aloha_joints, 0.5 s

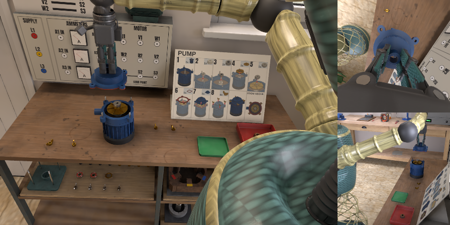R joints 114 14 83 86 113 90 0, 731 132 299, 1 0 -100, 95 -32 1, 27. Torso joints 557. Base. Camera -17 257 693, 71 -35 -62, -38 -92 7
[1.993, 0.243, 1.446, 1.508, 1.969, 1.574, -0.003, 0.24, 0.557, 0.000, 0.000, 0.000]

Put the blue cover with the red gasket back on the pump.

[1.935, 0.345, 1.406, 1.689, 1.905, 1.496, 0.038, 0.00, 0.558, 0.000, 0.000, 0.000]
